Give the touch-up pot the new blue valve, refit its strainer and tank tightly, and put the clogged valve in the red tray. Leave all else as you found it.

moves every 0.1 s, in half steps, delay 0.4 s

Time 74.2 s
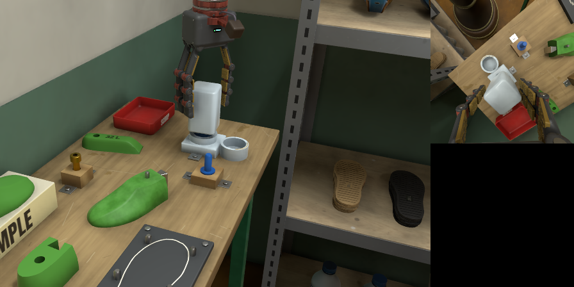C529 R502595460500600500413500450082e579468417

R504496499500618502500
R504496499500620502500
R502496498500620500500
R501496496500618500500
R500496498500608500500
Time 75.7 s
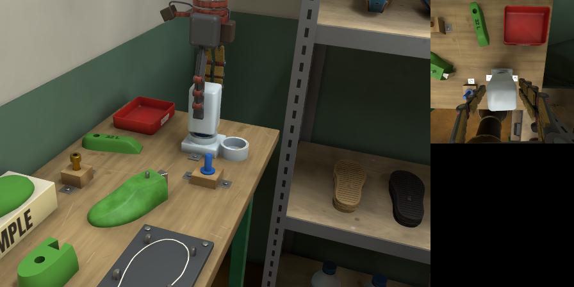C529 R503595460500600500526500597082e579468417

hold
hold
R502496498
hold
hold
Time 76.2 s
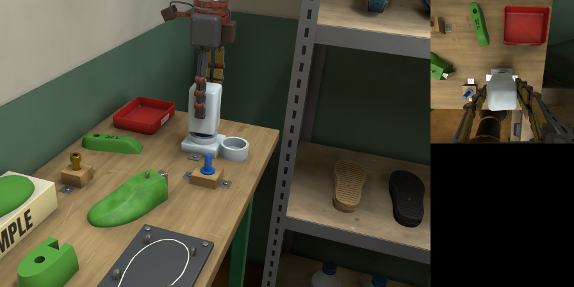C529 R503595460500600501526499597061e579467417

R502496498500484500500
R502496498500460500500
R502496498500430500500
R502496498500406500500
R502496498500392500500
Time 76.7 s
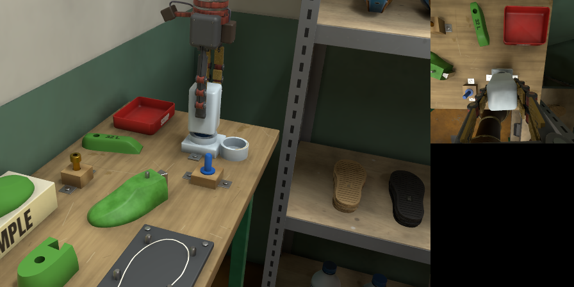C529 R503595460500600501526500597055e579467417

R502496498500386498500
R503496496500386498500
R503494496500386498500
R503494496500386498500
R503494496500384498500
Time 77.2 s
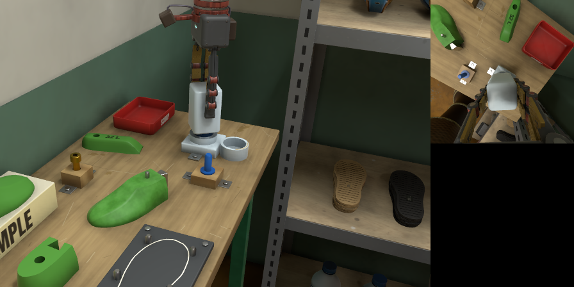C529 R503594461499600500464499593055e579467417

R505494497502384498500
R505494497502386498500
R505494497502386498500
R505494497500386498500
R505494497500386498500
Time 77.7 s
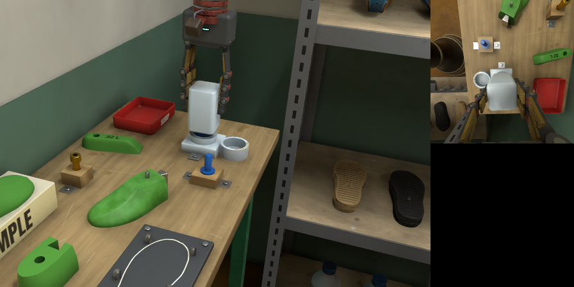C529 R502594461499600500402499520055e579467417

R505494497500386498500
R507494497500384498500
R507494497502384498500
R507494497502386498500
R507494497502386498500
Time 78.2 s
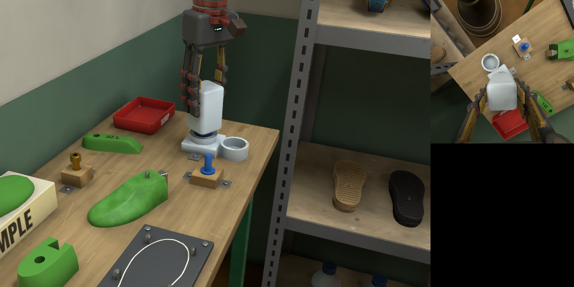C529 R502594461499600500430500428055e579466417

R507494497502386498500
R506494499502386498500
R506492499502386498500
R506492499502386500500
R506492499502398500500
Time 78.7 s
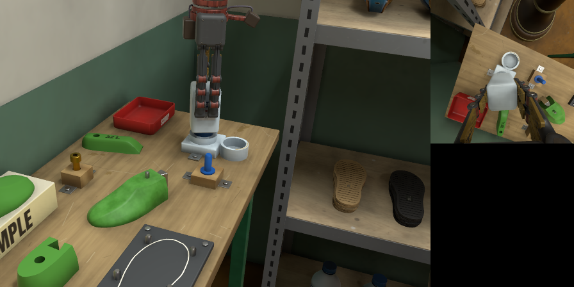C529 R502594460499600500523500403055e579466417

R506492499502416500500
R504490499502446500500
R504488501502476500500
R502490500
hold
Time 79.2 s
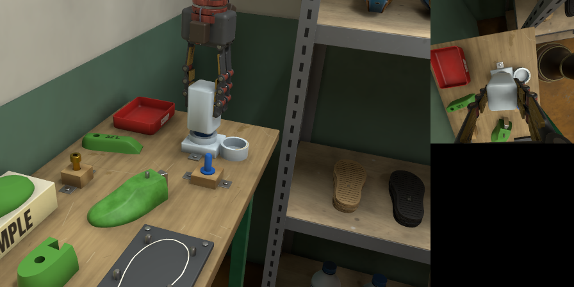C529 R502594460500600499593500464055e578466417

hold
hold
R502474498
R502452498
R502438498
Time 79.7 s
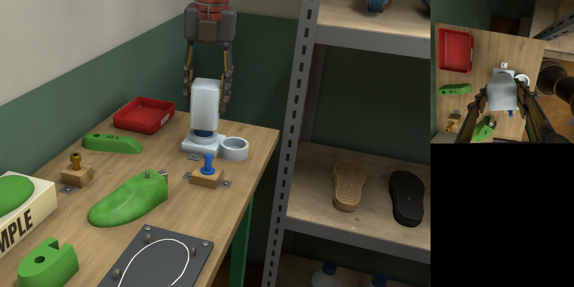C529 R503593460499600500599501487055e579465417

R503444496
R502462498
R500480500
hold
R502494498
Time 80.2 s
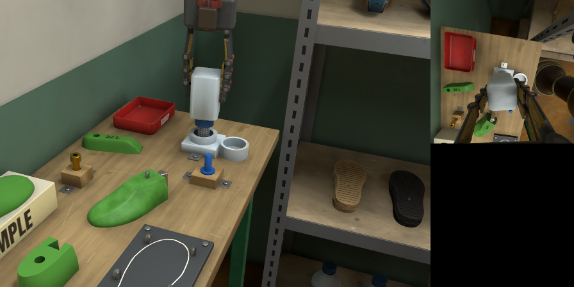C529 R503586460499600500599501487055e581462416

hold
Re498522498
hold
R500496498
hold
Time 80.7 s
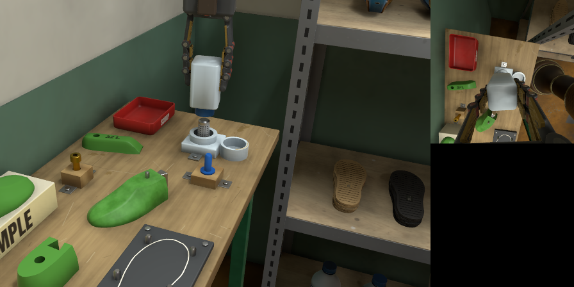C529 R502581461500600500599500487055e582460415

hold
R483496483500496500500
R460496464500492500500
R433496443502486500500
R417498430502484500500
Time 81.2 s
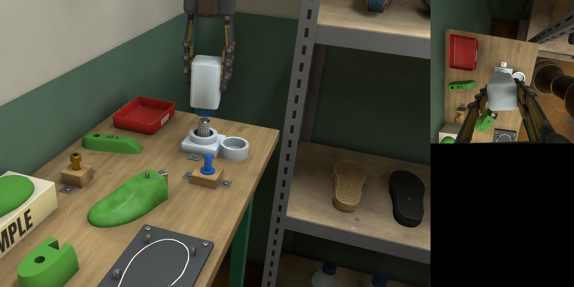C529 R503581460500600500599500487055e583461415

R408498424500482500500
R408500424500482502500
R412510427500482502500
R421526433500486502500
R447550456500490502500
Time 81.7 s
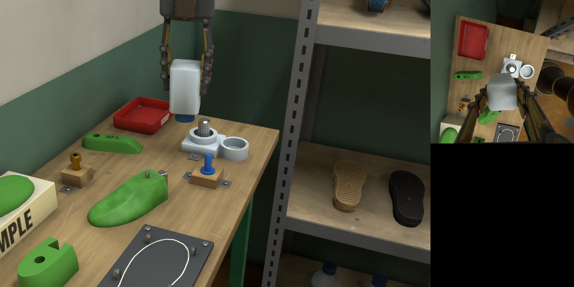C529 R490581451500600501600500495055e575464411

R476568477
R497558493
R504536501
R504512501500500502500
R504504499
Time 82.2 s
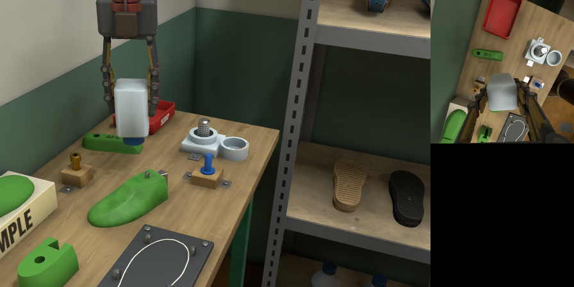C529 R469587434501600501600499508055e561475405

hold
hold
hold
R504508499
R504520499
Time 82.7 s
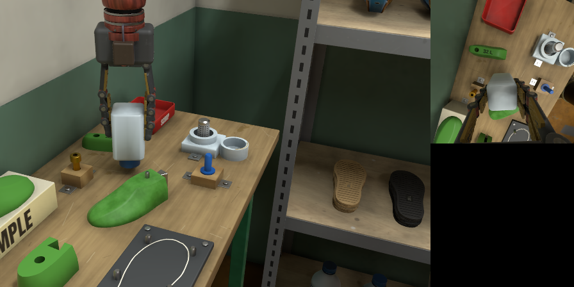C529 R468596434500600501600500509055e559480406

R504524499
R500516498500500500521
Re496524499
hold
hold
hold
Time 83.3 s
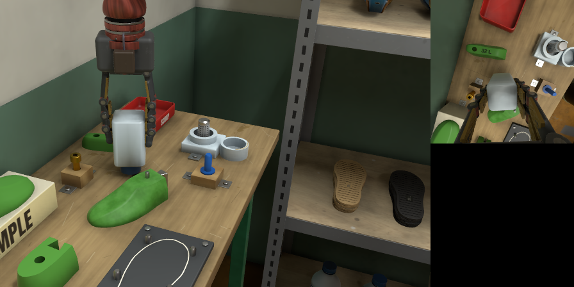C529 R469600434500600500600500509055e558482406

R502498498
hold
hold
R502492498
R502478498
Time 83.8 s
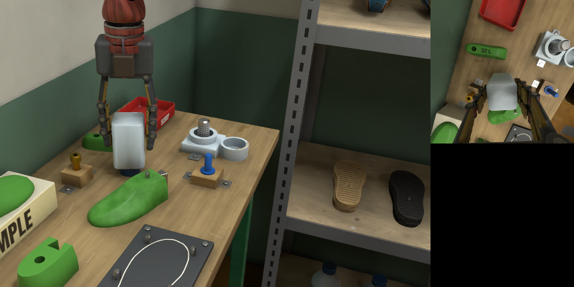C529 R468601434500600500600500509065e558483406

R502460498
R502442498
R505436497
R502436498
R504436499502500500500
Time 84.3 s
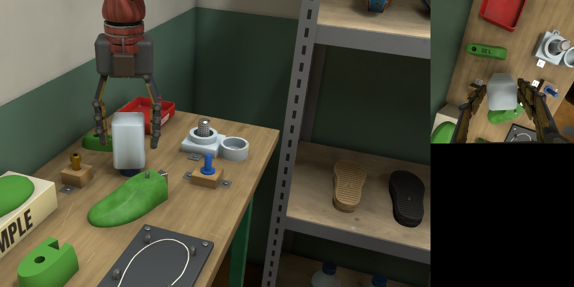C529 R468601434500600500600500509076e558483406

R515446505508498501500
R537456511520494502500
R567472522536492503500
R590484533552488505468
R605504538557486509500
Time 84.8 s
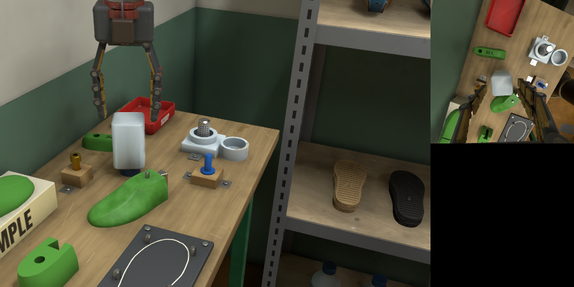C529 R469586434500600501600500509076e562475405

R605518538557486509500
R595534536549488509500
R582542531543490508500
R567540524533492506500
R548530515526494505500
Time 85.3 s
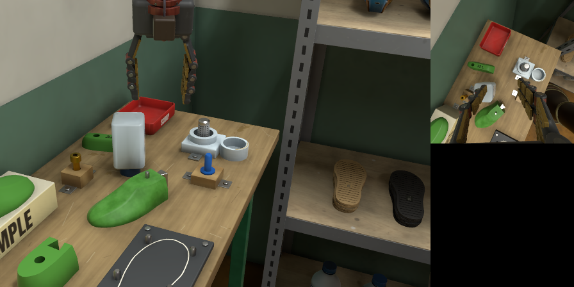C529 R485581441494594532598501517076e577462397

R529516509
R516508503506500501500
hold
R504498501502500500500
hold
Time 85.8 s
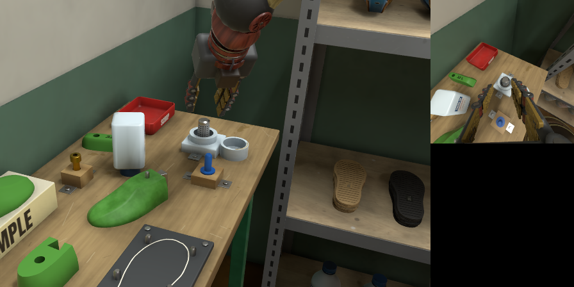C529 R504590448484578560597500526044e589463391

hold
hold
hold
hold
R502498500
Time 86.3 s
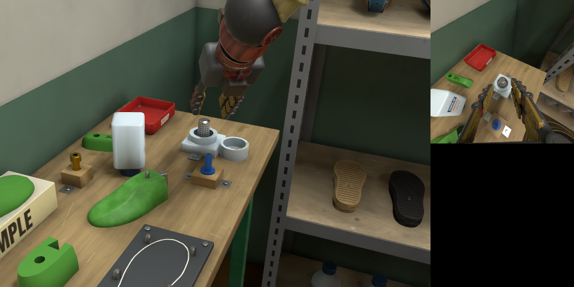C529 R506592448483576562596500526044e590464391

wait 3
R497514518
R493530535
R491548547
R490548545
R496540534
R498526520
R501510508
